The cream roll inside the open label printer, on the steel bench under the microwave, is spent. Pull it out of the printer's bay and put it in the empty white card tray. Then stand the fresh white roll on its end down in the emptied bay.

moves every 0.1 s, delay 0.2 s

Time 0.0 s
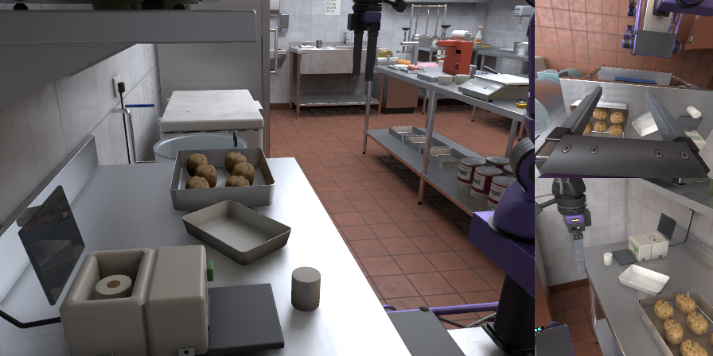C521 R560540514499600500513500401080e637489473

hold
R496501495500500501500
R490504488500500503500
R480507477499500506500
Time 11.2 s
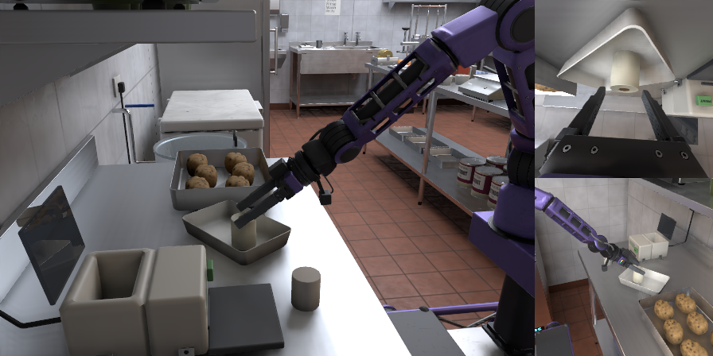C521 R487598447421561499501500400067e607503443

R517485476500499500500
R524495467
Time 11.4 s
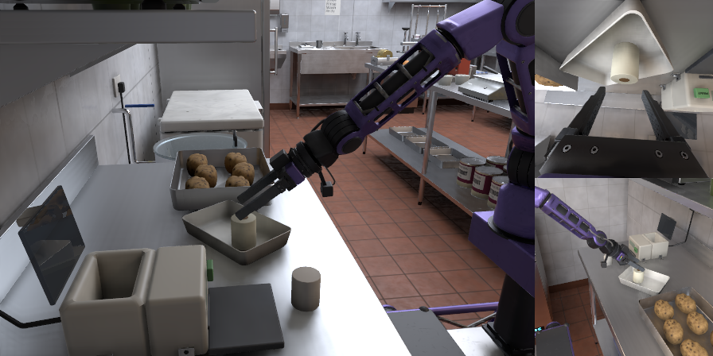C521 R489592446421561499501500400067e611500444

R529501460500498500500
R530502457
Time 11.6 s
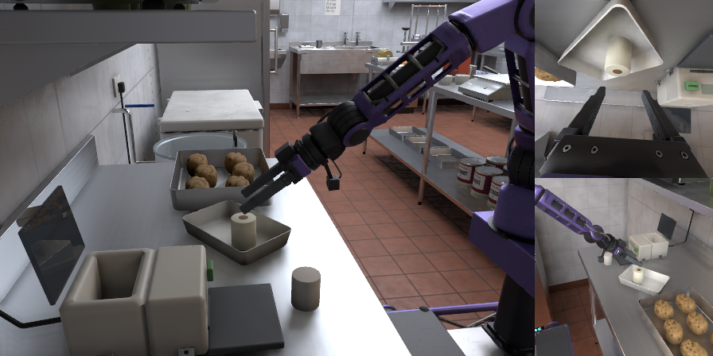C521 R494590438421561498502500400067e617499440

R531503457500499500500
R531503456500498500500
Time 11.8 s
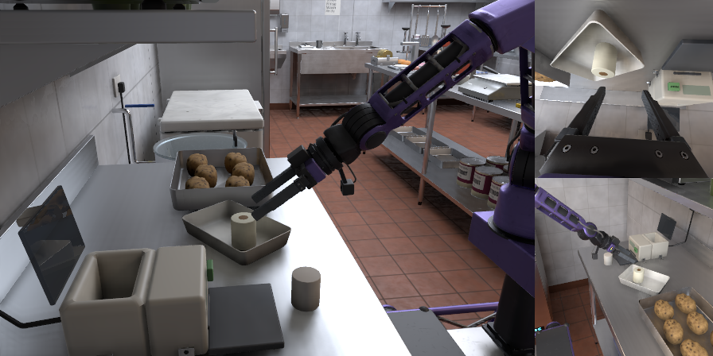C521 R499590431421561497504500400067e623499433

R531503458
R530503459500499500500
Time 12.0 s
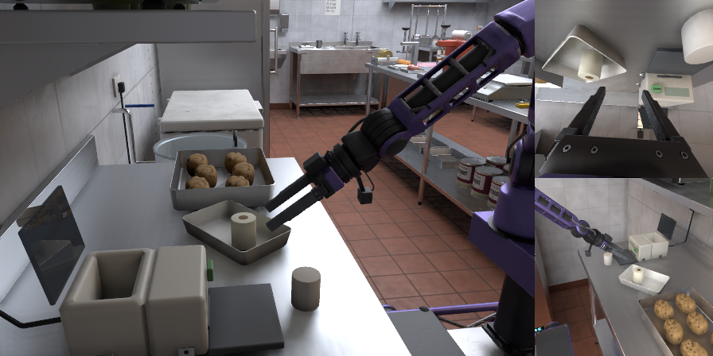C521 R506590421421561496504500400067e630500427

R528503461501498500500
R522502469
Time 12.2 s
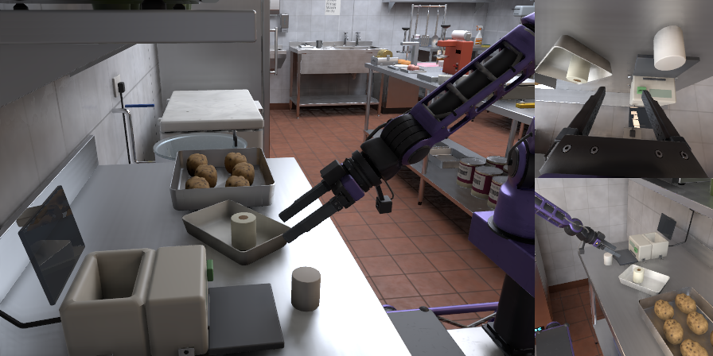C521 R512591412421561495506500400067e637502421

R516502477
R510501486
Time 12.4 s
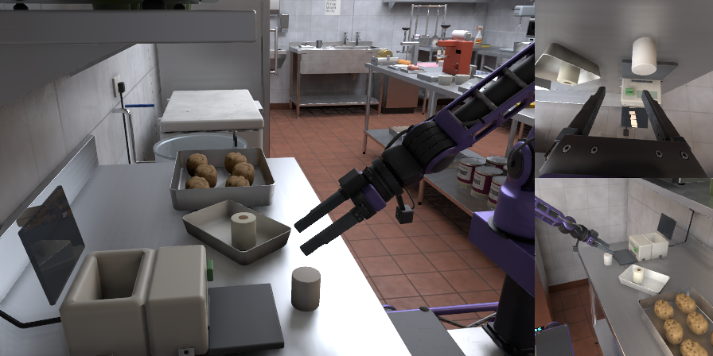C521 R518591404421561494507500400067e642504417

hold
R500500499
